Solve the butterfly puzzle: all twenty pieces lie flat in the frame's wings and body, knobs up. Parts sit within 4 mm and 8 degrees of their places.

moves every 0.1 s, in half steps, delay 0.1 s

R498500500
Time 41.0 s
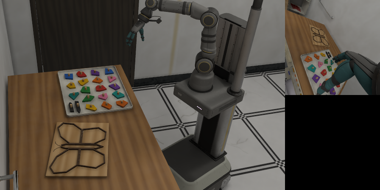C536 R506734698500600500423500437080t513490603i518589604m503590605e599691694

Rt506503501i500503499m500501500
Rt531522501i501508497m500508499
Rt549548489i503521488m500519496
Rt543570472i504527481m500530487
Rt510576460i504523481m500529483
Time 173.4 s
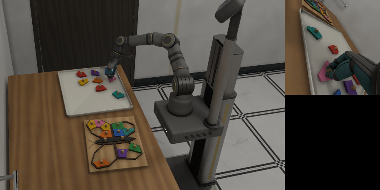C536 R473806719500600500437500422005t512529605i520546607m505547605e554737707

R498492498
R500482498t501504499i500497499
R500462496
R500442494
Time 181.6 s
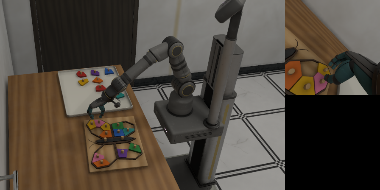C536 R461793611498600503400498493026t512520604i520558605m505558605e549710644

R480500670500540500500
R480498670500540500500
R480500670500540500500
R480498672500540500500
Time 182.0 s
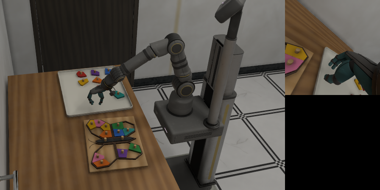C536 R457793642499600502402499518026t512520604i520558605m505558605e551709650

R480500672500540500500
R480498672500540500500
R480500672498540500500
R480500672498540500500
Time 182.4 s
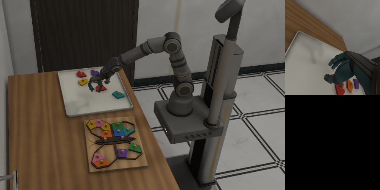C536 R454793671500600502408499540026t512520604i520558605m505558605e548710654

R480500672498538500500
R480500672500538500500e453526547
R480500672500538500500e451532553
R480500670500540500500e449538557
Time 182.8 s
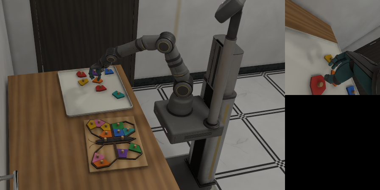C536 R450793699500600500420500559026t512520604i520558605m505558605e540714661

R482500664500538500500
R482500650500536502500
R486504626500530502500
R489510596500522502500
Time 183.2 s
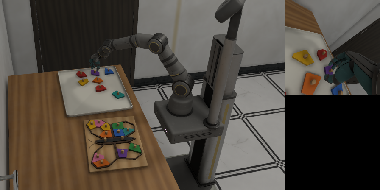C536 R448793725500600499434501575026t512520604i520558605m505558605e532721671

R493524560502514502500
R494538532502508500500
R496540512
R498534504
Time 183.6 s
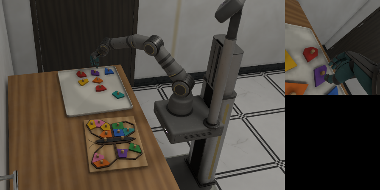C536 R447798733500600500439500579026t512520604i520558605m505558605e528726674

R500518500
hold
hold
hold
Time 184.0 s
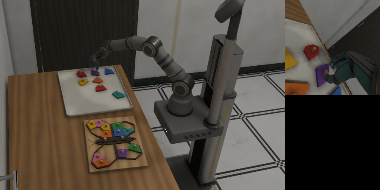C536 R447801733500600500439500579026t512520604i520558605m505558605e527727674

hold
hold
R500500498
hold
hold
R500500498
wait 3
R498514500500500502500t501502500i500498500m500498500
R498526500t501504500i500496500m500496500
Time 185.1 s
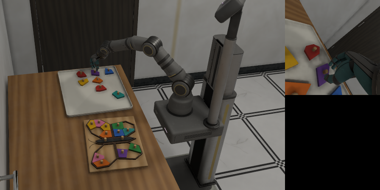C536 R447801733500600500439500579026t512520604i520558605m505558605e527727674

R498530500i500496500
R498522500500498500500t500504500i500496500m500496500
Rt500503500i500495500m500496500
Rt500503500m500496500
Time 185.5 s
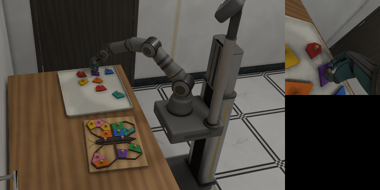C536 R447805733500600500439500579018t513524604i520554605m505554605e526728674

Rt500503500i500495500m500496500
Rt500503500i500495500m500496500
Rt500503500i500495500m500496500
Rt500503500i500495500m500496500
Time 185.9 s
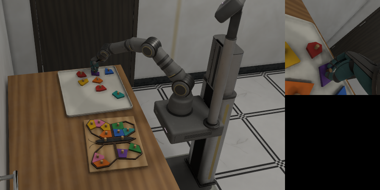C536 R447805733500600500438500579009t513527604i520549605m505549605e526728675

Rt500499500i500494500m500495500
Rt500502499i499499499m500499499
Rt500507498i498498498m500498498
Rm500500499
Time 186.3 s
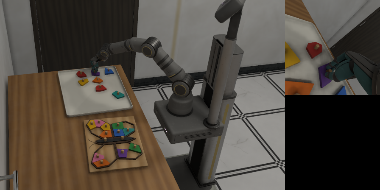C536 R447805733500600500438500579006t513526604i521544606m505546605e526728675

Rt501508498i499498499m500498499
R500494500i500497499m500497499
R500484500i500496499
R500466498t500506499
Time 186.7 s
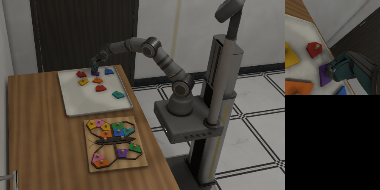C536 R447805733500600500438500579005t513529604i520546605m505547605e526728675

R502446496
R506434486
R516440468
R527456438
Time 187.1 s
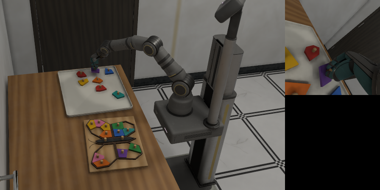C536 R447798732500600500438500579005t513529604i521545605m505547605e528726674

R541476407
R550490379
R560496361
R566500349
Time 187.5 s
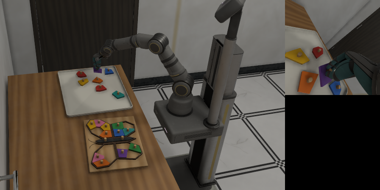C536 R454793717499600500438499579005t513529604i521545605m505547605e538715662

R570500343
R570502343
R570502343
R568500343
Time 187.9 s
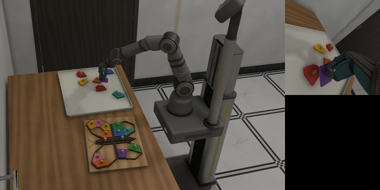C536 R464793694499600500438499579005t513529604i521545605m505547605e549709654

R568500343
R568500343
R568500343
R568500343
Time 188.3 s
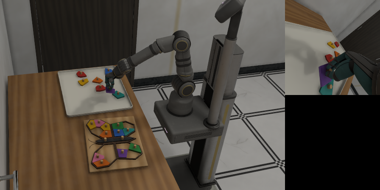C536 R476793665499600500438499579005t513529604i521545605m505547605e563706653

R568500343
R568500343
R568500343
R566500347500498498500
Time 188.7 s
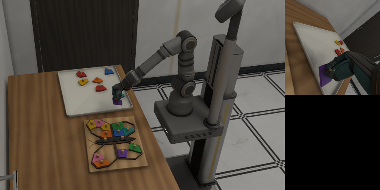C536 R486793643499600500438499579005t513529604i521545605m505547605e566705652

R564502357
R554504375
R543508401
R529514432
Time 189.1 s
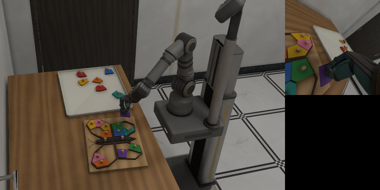C536 R497793619499600501438499578005t513529604i521545605m505547605e564706647

R515516462
R506514484
R502510496
R500504500
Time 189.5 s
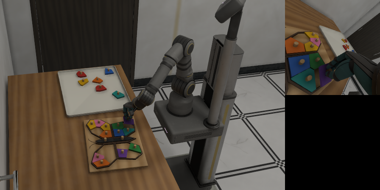C536 R501795610500600501438499578005t513529604i521545605m505547605e561707642

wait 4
R498500502
R498500504t501507498i499498499m500496498
hold
hold
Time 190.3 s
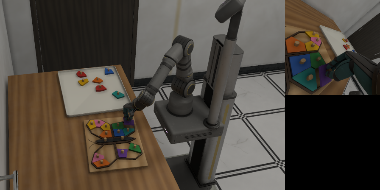C536 R501796610500600500438500578005t513529604i521545605m505547605e561707642

hold
R498510500504492498500
R498522500506486496500
R498532500506486496500
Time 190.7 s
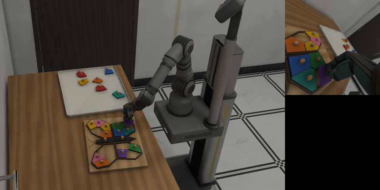C536 R501797610500600501436499577005t513529604i520546605m505547605e561707642

R498534500
R498528500
R498522500
R498514502
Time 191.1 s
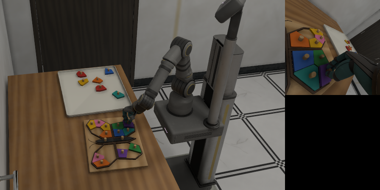C536 R501801610501600503432498574005t513529604i520546605m505547605e559708640

R500510502
hold
hold
hold
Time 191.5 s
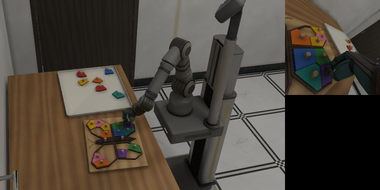C536 R501804610501600503432498574005t513529604i520546605m505547605e558708639

Rt500505499m500497499
R498498500t500502500i500499500m500499500
Rt500499500i500501500m500501500
R498496500t500499500i500501500m500501500
Rt500498500i500502500m500502500
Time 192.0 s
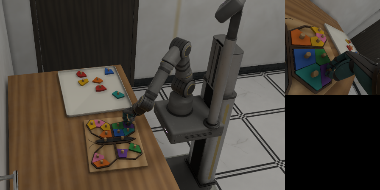C536 R501803610501600503432499574007t513528605i521547605m506549605e558708639

R498496502t500498500i500503500m500503500
R500488502t500494500i500508500m500507500
R498476502t500493500i500510500m500509500
R496456506500498500500
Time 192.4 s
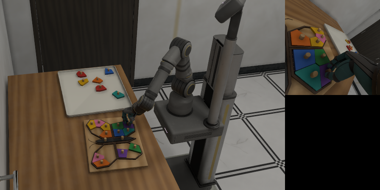C536 R501802610501600503432498574019t513523605i521554605m506555605e559708640

R492444512
R480450532500496500500
R465464554500496500500i499501500
R443482585500492500500
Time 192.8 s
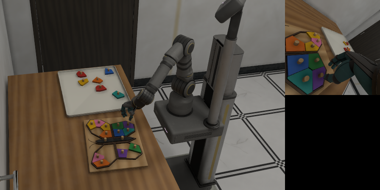C536 R498794614501600503431499572026t513520605i520558605m506559606e563706645

R427492609500490500500
R418498629500488500500
R412500639500488500500
R408500643498488500500
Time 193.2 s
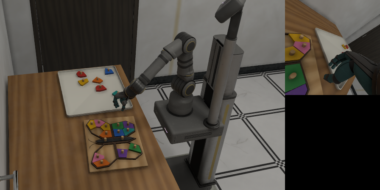C536 R487793630501600503427499569026t513520605i520559605m506559606e564706649

R406500645498488502500
R406498645498486502500
R408500645500486502500
R406498645500486502500
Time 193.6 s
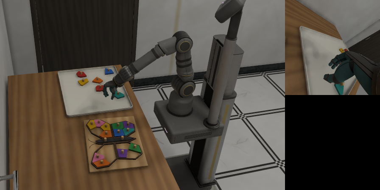C536 R472793654502600502423500563026t513520605i520559605m506559606e561706651

R406500647500488502500
R406498647500488502500
R406500647500486502500
R404500647500486502500
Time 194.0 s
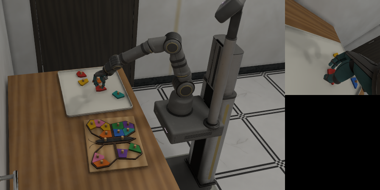C536 R455793680502600502418500557026t513520605i520559605m506559606e546710653

R404500645498486502500
R404500645498486502500e421562595
R406500643498486504500
R410500637498488504500
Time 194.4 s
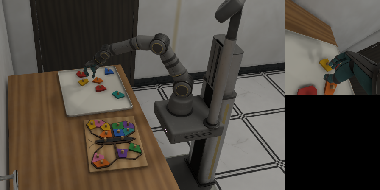C536 R442793701502600501414501551026t513520605i520559605m506559606e535717663

R416502627498490504500
R431506605498490502500
R447514581
R467526550
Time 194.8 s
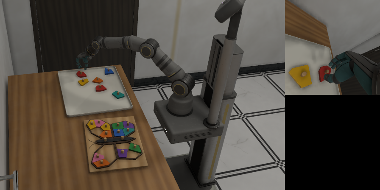C536 R428793723501600500411501545026t513520605i520559605m506559606e522737681

R480538526500498502500
R492540510
R496532502
R500520500
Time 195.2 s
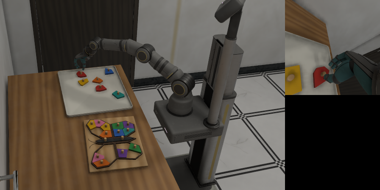C536 R425799727501600500410500544026t513520605i520559605m506559606e520743683

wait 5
R500500498
hold
hold
R500498498
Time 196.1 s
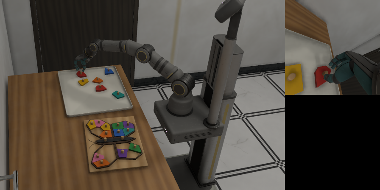C536 R425801727500600500410500544026t513520605i520559605m506559606e520743683

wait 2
R504514500t500506500i500495500m500494500
R506528502498500500500
R506532502t499506500i500494500m500494500
R502522500t499505500i500494500m500494500
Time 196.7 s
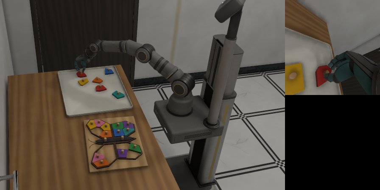C536 R426802726500600500410500544019t513523605i520555606m506555606e520743683

R500512500t500505500i500494500m500494500
R500504500t500505500i500494500m500494500
Rt500506500i500494500m500494500
Rt500502499i500497499m500498499
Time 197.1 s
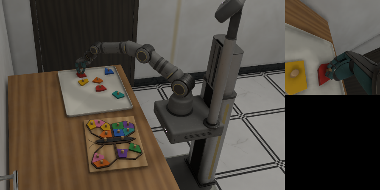C536 R426805727500600500410500544007t513529605i520549606m506548606e520743684

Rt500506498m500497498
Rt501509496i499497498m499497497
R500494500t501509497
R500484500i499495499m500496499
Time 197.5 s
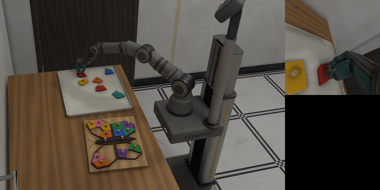C536 R426805727500600500410501544005t513530604i520548606m505547605e520743684

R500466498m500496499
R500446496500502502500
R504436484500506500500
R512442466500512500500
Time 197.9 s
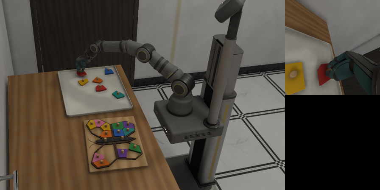C536 R426801727500600500410500544004t513530604i520548606m505546605e520742683

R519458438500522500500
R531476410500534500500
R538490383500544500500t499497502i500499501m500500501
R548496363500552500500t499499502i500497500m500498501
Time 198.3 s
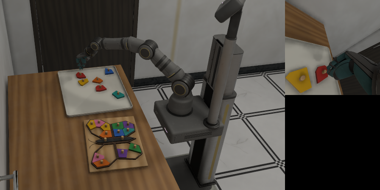C536 R429793718500600500415500553000t513536603i520544605m505544604e523732676

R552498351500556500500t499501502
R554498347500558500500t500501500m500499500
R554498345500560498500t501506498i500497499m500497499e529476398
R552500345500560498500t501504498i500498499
